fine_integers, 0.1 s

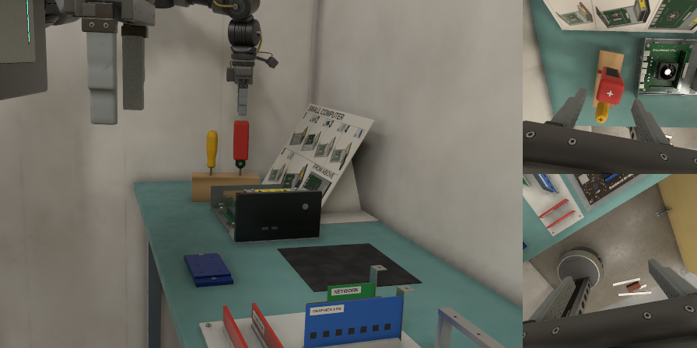R 425 -469 360, 0 0 -100, 0 -100 0, 110. L 536 533 258, 0 0 -100, 6 -100 0, 68. Base. Camera 539 -981 411, 4 98 -21, 100 -3 4
42486,-46897,36043,-31407,1,1,11000,53559,53311,25830,-31392,-938,-36,6804,0,0,0

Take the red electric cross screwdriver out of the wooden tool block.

42513,-46867,36049,-31409,0,-2,11000,53564,53271,25339,-31400,-612,-26,6804,7,0,2
